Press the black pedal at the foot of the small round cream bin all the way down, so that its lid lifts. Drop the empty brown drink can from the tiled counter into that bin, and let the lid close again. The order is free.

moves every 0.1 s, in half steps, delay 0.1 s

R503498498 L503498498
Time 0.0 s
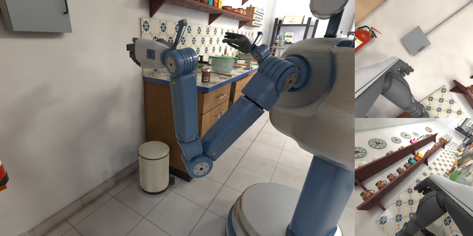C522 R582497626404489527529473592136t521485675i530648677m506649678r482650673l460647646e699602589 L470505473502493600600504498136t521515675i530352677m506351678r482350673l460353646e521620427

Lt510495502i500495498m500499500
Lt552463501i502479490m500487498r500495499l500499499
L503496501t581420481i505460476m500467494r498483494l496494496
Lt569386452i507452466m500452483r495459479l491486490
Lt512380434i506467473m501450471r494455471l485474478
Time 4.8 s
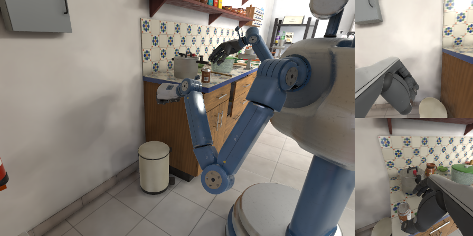C522 R563534604439579491470489595104t521504677i530629678m506629678r482630673l461632653e691563610 L483588533490578561590533472000t529438614i525435676m509438606r486443594l468445585e542630411

R493518500
R480540502m500498500r500498500l500499500
R467560501t500504500i500497500m500495500r500495500l500496502
R460562498t500505500i500495500m500495500r500494500l500495502
R463556496t500508500i500492500m500495500r500495500l500493501e488530486
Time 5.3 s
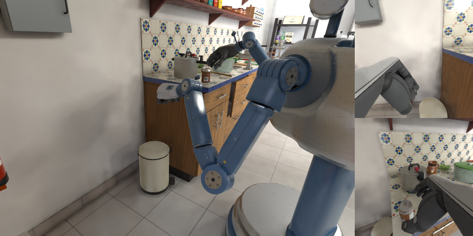C522 R558543605440579490470489595099t521506677i530627678m506626678r482627673l461629654e690567608 L483588533490579561590533472000t529438614i525435676m509438606r486443594l468445585e542630411

R469544494t500504500i500496500m500494500r500494500l500493501
R478530493t500505500i500495500r500495500
R487520495i500496500m500495500r500495500l500496500
R494508499t500503500m500495500r500495500
R500502500t500503500i500496500
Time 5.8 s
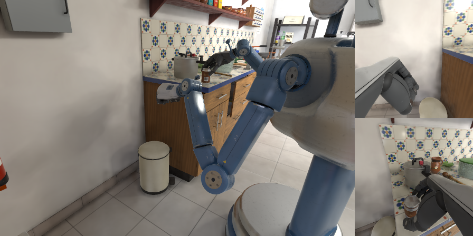C522 R550553604439579490470489595083t521514677i530618678m506618678r482618673l461620655e687573605 L483588533490579561590533472000t529438614i525435676m509438606r486443594l468445585e543630411

Rt500504500
Rt500505500i500496500m500498500r500498500l500498500
Rt500507500i500494500m500494500r500495500l500494500
Rt500509500i500491500m500491500r500492500l500492500
Rt500511500i500489500m500490500r500490500l500490500
Rt500510500i500489500m500490500r500489500l500490500
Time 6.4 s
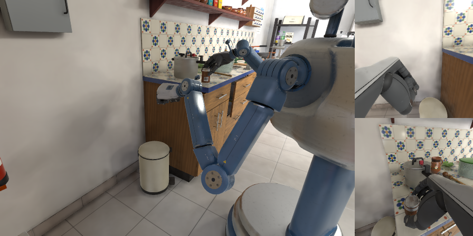C522 R550553604439579491470489595066t522523677i530610678m506609678r483611673l461613655e687573605 L483588533490579561590533472000t529438614i525435676m509438606r486443594l468445585e543630411

Rt500498500i500499500m500490500r500489500l500489500
Rt500502499i500497499m500501499r500495500l500496500
Rt500507498i500497499m500502499
Rt500513498i500495499
Rt501511499m500498500
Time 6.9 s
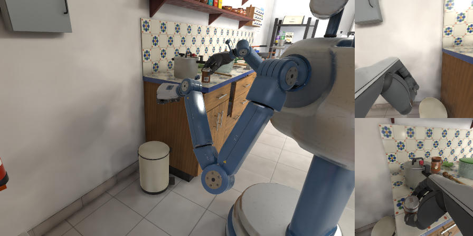C522 R550553604439579491470489595057t521526677i530604678m506604678r483598673l461601655e687573605 L483588533490579561590533472000t529438614i525435676m509438606r486443594l468445585e543630411

R503496498i500492499m500496499r500499500l500499500
R503488498
R505474497
R508454497
R511440495
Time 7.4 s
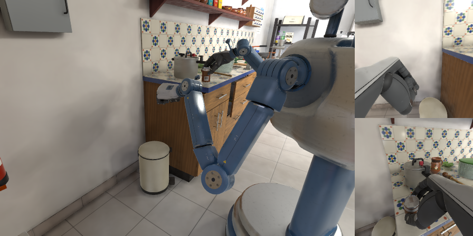C522 R550551603439579491470489595055t521527677i530604678m506603677r483598673l461601655e687572605 L483588533490579561590533472000t529438614i525435676m509438606r486443594l468445585e543630411

R510444493
R507462495e491474508
R503480498500498500500
hold
hold
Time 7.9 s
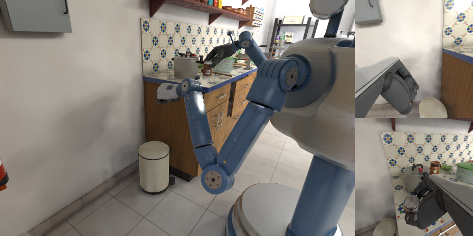C522 R552540602439579490470489595055t521527677i530604678m506603677r483598673l461601655e684565608 L483589533490579561590533472000t529438614i525435676m509438606r486443594l468445585e542630411

hold
R486492490 L508516509495502503500
R465486478 L514538520491502508500
R439482462499500503500 L520566532485504513500
R424482450 L524584539481506515500
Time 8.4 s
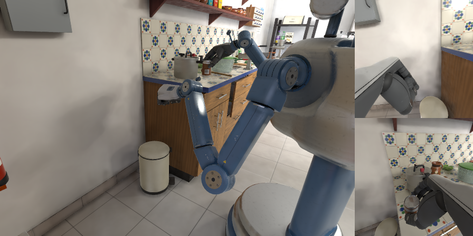C522 R548539601439579490470489595055t521527677i530604678m506603677r483598673l461601655e680564607 L484592534489580559589535470000t529438614i525435676m509438606r486443594l468445585e543631411

R415486447e424460489 L527594542480508516500
R415490447502500503500e434446492 L527594542481508518500
R417504450e437466485 L527594542481508518500e519508499
R417522450501502504500e432494472 L528596541481508518500e519508504
R421538455e436512467 L528598541483510517500e521510505
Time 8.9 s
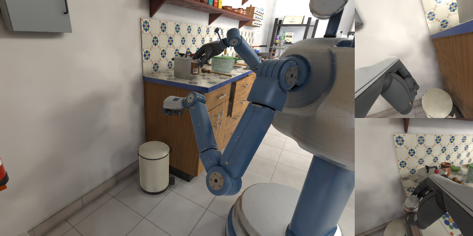C522 R527537588438578490470488595055t521527677i530604678m506603677r483598673l461601655e661556604 L489616544480587544581540457000t529438614i525435676m509438606r486443594l468445585e549633410

R426552459501502502500e442520465 L527598540483510517500e523512509
R429562464501502502500e449526465 L526598538484510519500e521512510
R433568466501504502500 L526598538484510519500e521510512
R435572469 L525600536485510517500e519510514
R437572468502502503500e466496479 L523600537485512517500
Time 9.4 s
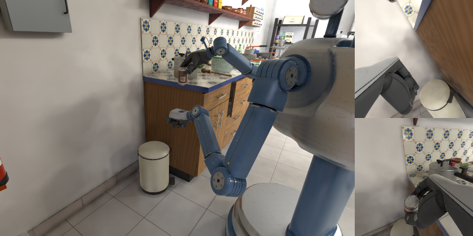C522 R507551578438578492472487595055t521527677i530604678m506603677r483598673l461601655e646559595 L495643554469590531570544444000t529438614i525435676m509438606r486443594l468445585e554636412

R439578472503502501500e475462495 L524602535485512517500
R444576475e474438501 L523600533487512516500
R454568479500502500500e474440498 L522602531487514516500
R464554483501502502500e475444495 L520602532487514516500
R476540490e479454495 L522602531488516518500
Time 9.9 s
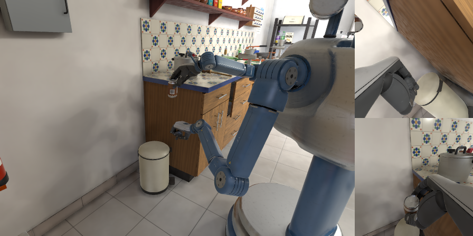C522 R490571571438578494473486595055t521527677i530604678m506603677r483598673l461601655e638551592 L499669563458588523556545431000t529438614i525435676m509438606r486443594l468445585e559638417

R484528494500502500500e485476493 L520602530490516517500
R494512499 L519602528489516515500
L519602528489516515500
L517602527489518515500
L515604526489520515500
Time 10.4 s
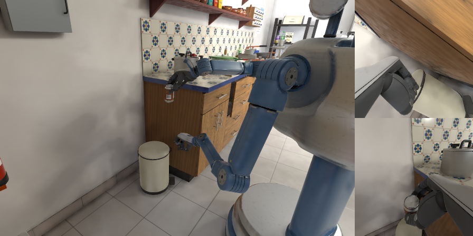C522 R486577570437578495474486596055t521527677i530604678m506603677r483598673l461601655e635545591 L504696570448583519539543419000t529438614i525435676m509438606r486443594l468445585e563641424

R502498499 L514604524487520514500e503506547
L515602526487520514500e502504552
L512590521491518511500e502502549
L510572518491514508500e502500545
L508552512493510505500
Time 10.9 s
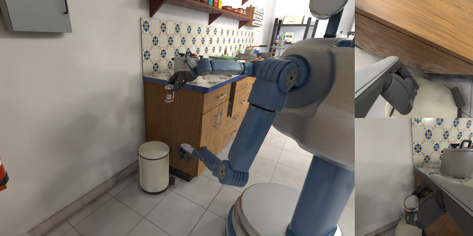C522 R486577570437578495474486596055t521527677i530604678m506603677r483598673l461601655e635545591 L507722577440578519520537409000t529438614i525435676m509438606r486443594l468445585e566642436

Rt502510499i499493499 L504534509495508503500
L502518503
hold
hold
hold
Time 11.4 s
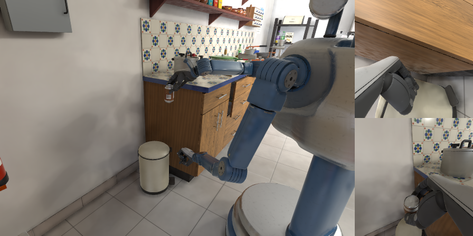C522 R486577570437578495474486596055t522527677i529604678m506603677r483598673l461601655e635545591 L508731579439577519513534407000t529438614i525435676m509438606r486443594l468445585e566642441

R502500499 L502500499
R502508499e500514500 L502508499e498512504
R502522499e500528500 L500522500e498526504
R503536501e500542500 L500536500e498540504
R503546501e500550500 L500546500e502544506
R504554499e502558499 L502554499e504546509
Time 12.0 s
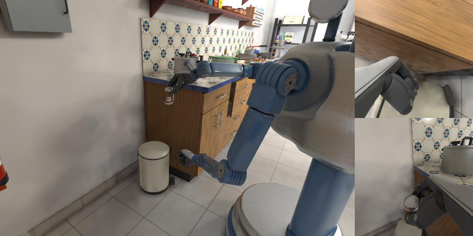C522 R486582570437578495474486596055t522527677i529604678m506603677r483598673l461601655e635549591 L508736579439577519513534407000t529438614i525435676m509438606r486443594l468445585e566647441

R503550498e502554499 L500550500e503544508
R502542499e499548498 L500542500e501544504
R502538499e499544498 L502538499e499544503
R502540499e499546498 L502540499e499544503
R503544501t500510498e500548500 L502544499e499544506
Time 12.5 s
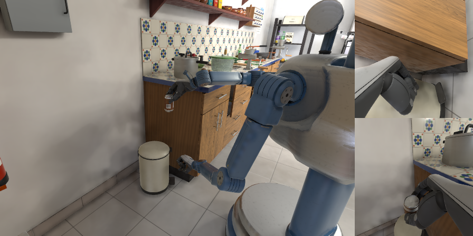C522 R486595570437578495474486596055t522527677i529604678m506603677r483598673l461601655e635562591 L508748579439577519513534407000t529438614i525435676m509438606r486443594l468445585e566659442

R503542501e500548500 L500542500e499544506
R503540501e500546500 L502540499e499544503
R502538499e499546498 L500538500e499544503
R502540499e499548498 L500542500e501544504
R502540499e499546498 L500540500e501544504
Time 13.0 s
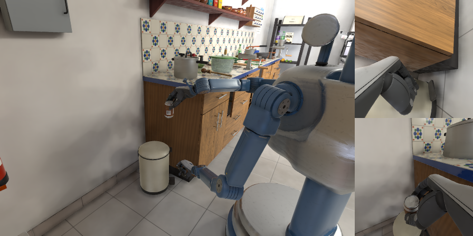C522 R486607570437578495474486596055t522527676i529604678m506603677r483598673l461601655e635573591 L508760579439577519513534407000t529438614i525435676m509438606r486443594l468445585e566670442

R502538499e500544500 L503538501e499544503
R503530498e500540500 L502530499e496544498
R503520498e500530500 L500520500e495534496
Le497516499
hold
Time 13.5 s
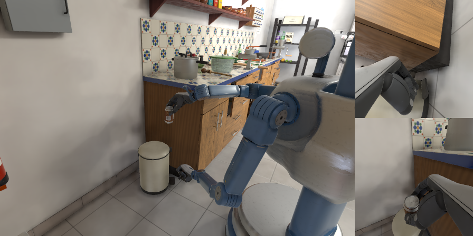C522 R486616570437578495474486596055t522527676i529604678m506603677r483598673l461601655e635584591 L508770579439577519513534407000t529438614i525435676m509438606r486443594l468445585e566681441

hold
hold
hold
L481506508
L463516516
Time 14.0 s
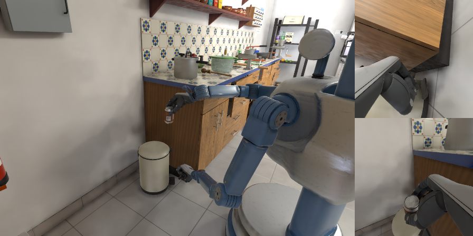C522 R486616570437578495474486596055t522527676i529604678m506603677r483598673l461601655e635584591 L508769579439577519513534407000t529438614i525435676m509438606r486443594l468445585e566681441

L445526523
L444530524
L452530521
L467528513
L486528505
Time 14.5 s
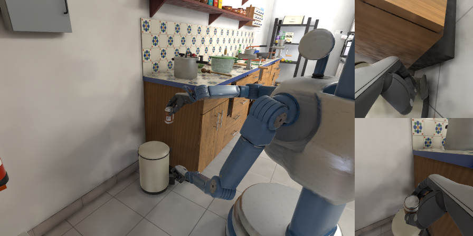C522 R486616570437578495474486596055t522527676i529604678m506603677r483598673l461601655e635584591 L496776584439577519513534407000t529438614i525435676m509438606r486443594l468445585e561679453

L496526501
L501524502
R502500499 L500522500
R498520497501502502500 L502532496
R492544496 L502538496
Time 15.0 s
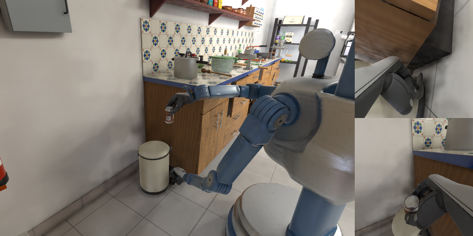C522 R486616570437578495474485596055t522527676i529604678m506603677r483598673l461601655e635584591 L494782585438576520513535407000t529438614i525436675m509438606r486443594l468445585e558677460

R484574499502504503500e486544480 L502542496
R480590502502506503500e482550474 L502540496
R475600505502506503500e481554469 L502536496i499496502
R471598515499506503500e480552468 L502528496i499495502
R469596522t499510499e482550466 L502520496i499494502
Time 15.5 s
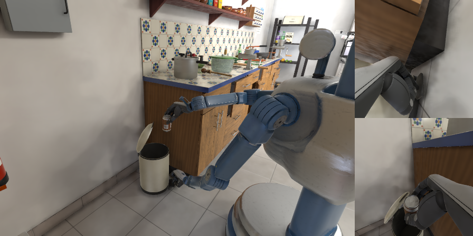C522 R482635570436577499478483596055t522527676i529604678m506603677r483598673l461601655e631594586 L494788585438576520513535407000t529438614i525435676m509438606r486443594l468445585e556674468

R468596527498504501500e481546465 Li499495502
R467594533e480550460 Li499493502
R466592535498504501500e482568449 L504520495i499492503
R466592538e479566444 Li499493502
R466590535498502501500e474548445 Li499495502
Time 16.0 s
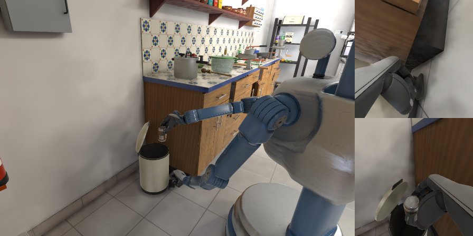C522 R473659578436577499480485597055t520527677i529604678m506603677r483598673l461601655e627607576 L494788586438576520513535407000t530437614i525435676m509438606r486443594l468445585e556674468

R471578532498502501500e470530450 Li499495502
R478562528t502510499e474520455
R483542521 Li499491503
R487530514498502501500 Li498490503
R496514508 Li498490503
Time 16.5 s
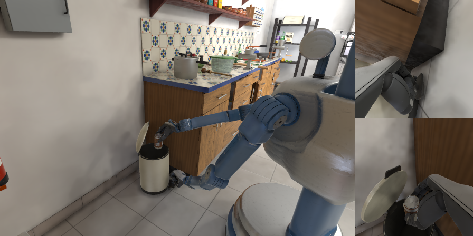C522 R465678585436577498481487597055t521527677i529604678m506603677r483598673l461601655e620615564 L494788586438576520513535407000t530437614i525435676m509438606r486443594l468445585e556674468

R499502503 Li499490503
Li499492502
hold
Li499495501
Li499494502
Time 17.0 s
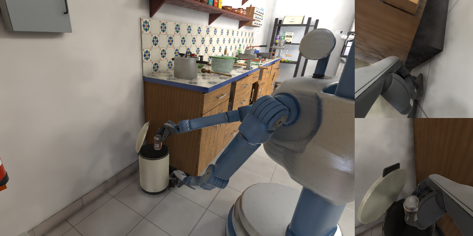C522 R465680586436576497481488597055t521527677i529604678m506603677r483598673l461601655e620615562 L494789586438576520513535407000t530437614i524430677m509438606r486443594l468445585e556674469

R500498500
R498498501 L501516494i499494502
Li499496501
hold
hold
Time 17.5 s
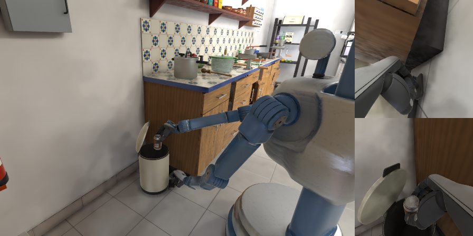C522 R464680586436576498481487597055t521527677i529604678m506603677r483598673l461601655e619615562 L494789586438576521513536407000t530437614i524429678m509438606r486443594l468445585e556674469

Rt501505500i500497500m500499500 Li499495502
Rt500499500i500499500m500499500
Ri500501500m500501500r500501500l500501500 Li500496501
Li500499500
Rt500500499i500501500m500502500r500502500l500502500 Li501500500
Rt500499500i500501500m500502500r500502500l500502500 Li500499500
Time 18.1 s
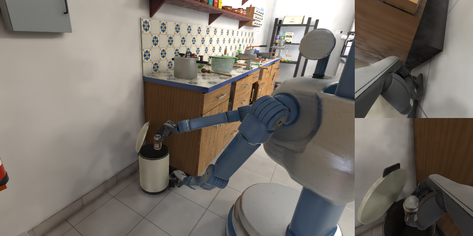C522 R464680586436576498481487597059t521525677i530606678m506604678r482598673l461601655e619615562 L494789586438576521513536407000t530437614i524429678m509438606r486443594l468445585e556674469

Rt500495500i500505500m500505500r500506500l500506500 Li500498501
Rt500495500i500507500m500506500r500510500l500510500
Rt500497500i500505500m500505500r500511500l500511500
Li500499500
Rt500501500 Li500501500
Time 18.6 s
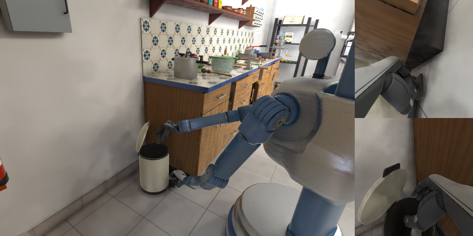C522 R464680586436576498481487597070t521520677i530612678m506611678r482609673l460612655e619615562 L494789586438576521513536407000t530437614i524430678m509438606r486443594l468445585e556674469

hold
hold
Li500501500
Li501502499
Li501503499
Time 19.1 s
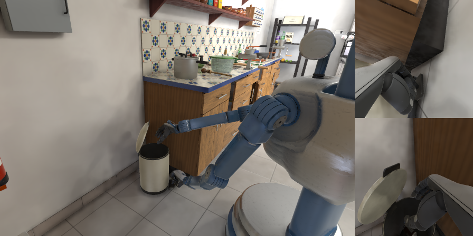C522 R464680586436576498481487597069t521521677i530612678m506611678r482612673l460615655e619615562 L494789586438576521513536407000t530437614i524430678m509438606r486443594l468445585e556674469

Li500502500
R510494493t500497500i500503499m500504500r500504500l501503500 Li500502500
R526490482501502502500t500493500i500506499m500507500r500507500l501506500
R548482464503502501500t500490500i500509500m500510500r500510500l500509500e540512540 Li501503499
R569476445503502501500t501489500i500510500m500510500r500510500l501506500e552514551
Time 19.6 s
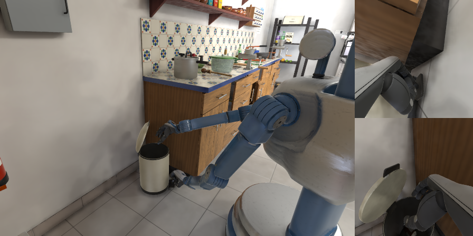C522 R466679585435576498482487598076t521518677i530615678m506615678r482616673l461619655e621616564 L494789586438576521513536407000t530437614i524430677m509438606r486443594l468445585e556674469

R581470437502502499500t501489500i500511500m500511500r500511500l501505499e558514552 Li501503499
R586472434500502500500t500489500i500510500m500510500r500510500l500508498e555516545
R584472432500502500500t500493500m500507500l499509497e554532529 L502512492
R584472432500502500500i500503500e553548514 L503502491
R576474441499502498500 L502492492
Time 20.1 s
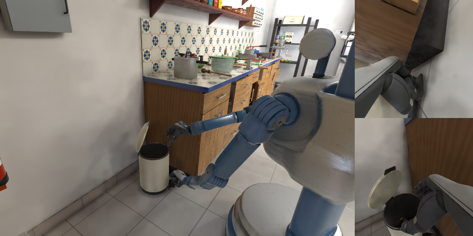C522 R486672570434575503486484598108t521502677i530631678m505631678r482632673l461632653e636621576 L494789586438576520513535407000t530437614i524431677m509438606r486443594l468445585e556674469

R562478452 L503484493
R541484467500500500500 L501476497
R520492484 L500472500
L500476500
L500476500i499499500
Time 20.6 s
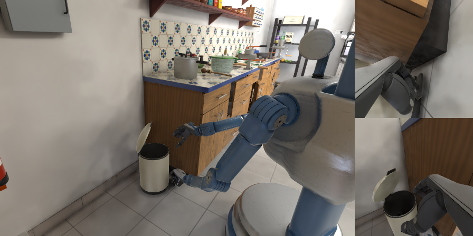C522 R500668559434575504487483598110t521501677i530632678m505632678r482632673l461634652e643627578 L494785585439577519513534407000t529438614i525435676m509438606r486443594l468445585e557676463

L502476499i499498500
L501476497
L505472497
L512466492
L528454481
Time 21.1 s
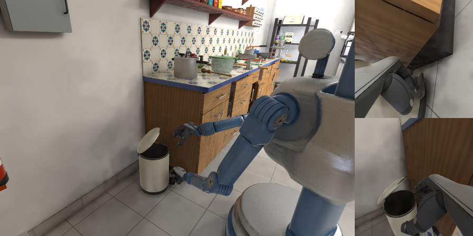C522 R499668559435576504487484598110t521501677i530632678m505632678r482632673l461634652e644627578 L494780585439577519513534407000t529438614i525435676m509438606r486443594l468445585e559678457

L544438469
L553436464
L548448467
L533466477
L516484489
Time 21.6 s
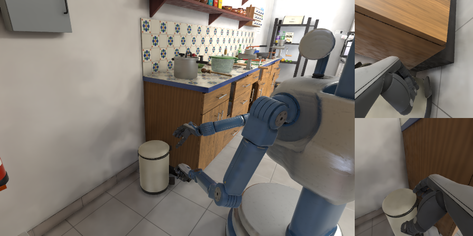C522 R499668559435576504487484598110t521501677i530632678m505632678r482632673l461634652e644627578 L505767578439577519513534407000t529438614i525436676m509438606r486443594l468445585e565681439

hold
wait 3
L500498500
L498498501
hold
hold
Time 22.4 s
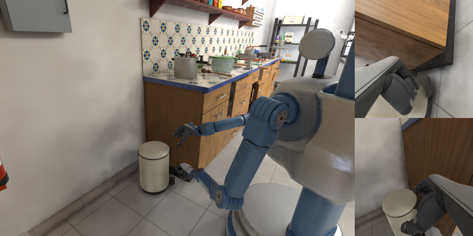C522 R499668559435576504487484598110t521501677i530632678m505632678r482632673l461634652e644627578 L506765577439577519513534407000t529438614i525436676m509438606r486443594l468445585e566681437

hold
hold
hold
hold
hold
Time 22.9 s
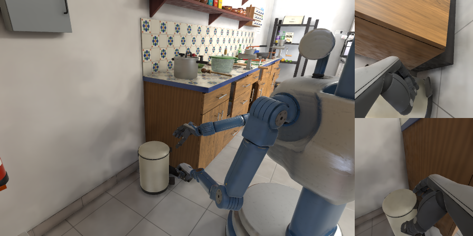C522 R499668559435576504487484598110t521501677i530632678m505632678r482632673l461634652e644627578 L506765577439577519513534407000t529438614i525436676m509438606r486443594l468445585e566681437

hold
hold
hold
hold
hold
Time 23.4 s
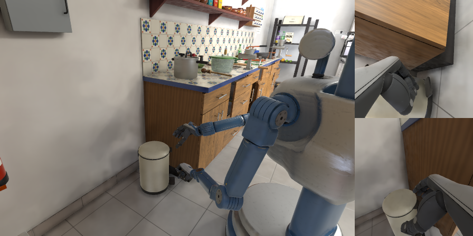C522 R499668559435576504487484598110t521501677i530632678m505632678r482632673l461634652e644627578 L506765577439577519513534407000t529438614i525436676m509438606r486443594l468445585e566681437

done
